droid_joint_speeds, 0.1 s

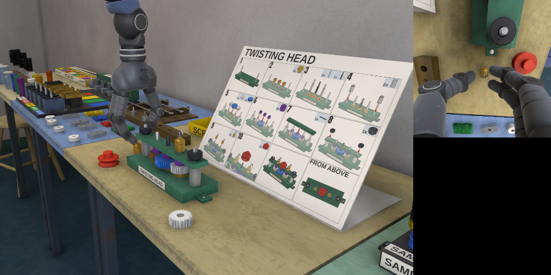R joints 126 -4 -119 108 -51 25 13, 598 204 54, 1 -1 -100, -99 -14 -1, 23, tips 0 -23 177, 15 22 178, -15 22 178. Torso joints 466. Base. Camera 316 -657 334, 46 83 -31, 88 -48 0

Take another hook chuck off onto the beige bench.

[0.21, 0.27, 0.09, 0.13, -0.11, 0.19, -0.12, 0.85, 0.000, 0.000, 0.000, 0.000, 0.000, 0.000, 0.000, 0.000, 0.000, 0.001, 0.000, 0.000, 0.00]
